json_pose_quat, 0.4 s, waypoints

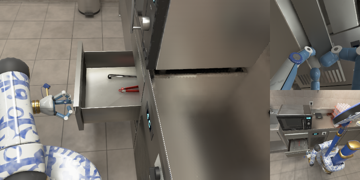R 111 451 143, 97 17 -14, 22 -78 59, 10, tips 0 -1 147, 17 10 109, -16 9 109. Camera 249 -153 965, 13 62 -77, 99 -12 8
{"arm": {"position": [0.111, 0.451, 0.143], "rotation": [0.149, 0.694, 0.297, 0.639], "gripper": 0.010, "thumb": [0.000, -0.001, 0.147], "index": [0.017, 0.010, 0.109], "middle": [-0.016, 0.009, 0.109]}}

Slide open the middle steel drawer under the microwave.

{"arm": {"position": [0.044, 0.450, 0.139], "rotation": [0.050, 0.728, 0.188, 0.658], "gripper": 0.021, "thumb": [0.000, 0.019, 0.133]}}
